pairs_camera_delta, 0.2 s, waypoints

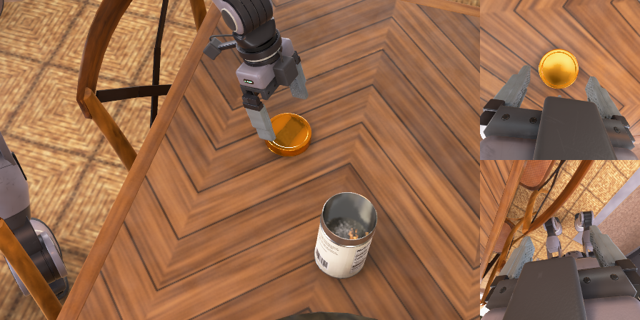R -446 87 814, 0 56 83, -89 38 -25, 94. L 71 -80 1182, 29 68 67, -55 69 -46, 94. Camera 999, 0 -56 -83

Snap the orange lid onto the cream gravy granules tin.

R: position x=+0 y=+0 z=+0 | L: position x=+0 y=+2 z=+2
